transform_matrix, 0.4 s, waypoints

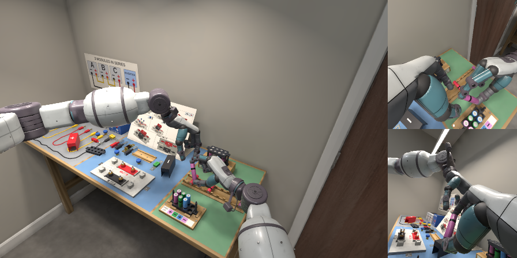R 712 30 1049, 3 84 -54, 42 48 77, 40, tips 22 15 153, 22 95 154, 9 56 78. L 742 79 1090, -32 -27 -91, -91 37 21, 24, tips 21 -27 153, 22 -89 155, 9 -54 92. Base. Camera 144 -287 1622, 75 44 -50, 52 -85 4
right matrix: -0.908 0.417 0.029 0.712 0.247 0.480 0.842 0.030 0.337 0.772 -0.539 1.049; gripper: 0.040; thumb: 0.022 0.015 0.153; index: 0.022 0.095 0.154; middle: 0.009 0.056 0.078
left matrix: -0.275 -0.907 -0.319 0.742 -0.889 0.366 -0.275 0.079 0.366 0.208 -0.907 1.090; gripper: 0.024; thumb: 0.021 -0.027 0.153; index: 0.022 -0.089 0.155; middle: 0.009 -0.054 0.092
base: 0.000 0.000 0.000

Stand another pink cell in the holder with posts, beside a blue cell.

right matrix: -0.908 0.417 0.029 0.713 0.247 0.480 0.842 0.031 0.337 0.772 -0.539 1.049; gripper: 0.024; thumb: 0.022 0.028 0.152; index: 0.022 0.083 0.154
left matrix: -0.283 -0.899 -0.334 0.727 -0.888 0.377 -0.263 0.053 0.362 0.222 -0.905 1.071; gripper: 0.015; thumb: 0.021 -0.034 0.153; index: 0.023 -0.082 0.155; middle: 0.009 -0.054 0.093
